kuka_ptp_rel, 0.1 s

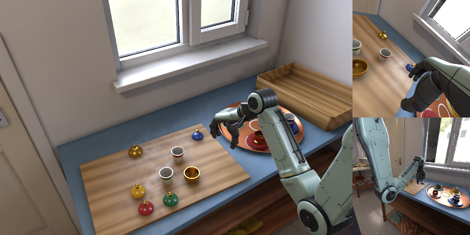R joints 10 -1 128 8 -90 -11, 522 -33 865, 0 -1 -100, 100 6 0, 67, tips 19 13 149, 31 99 150, 8 99 150, -13 48 79. Torso joints 616. Base. Camera -27 502 1543, 69 -41 -60, -54 -84 -4

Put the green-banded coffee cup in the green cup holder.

PTP_REL {A1 -3.48, A2 -0.15, A3 -0.05, A4 -1.11, A5 0.63, A6 1.80}
GRIP(67.2)
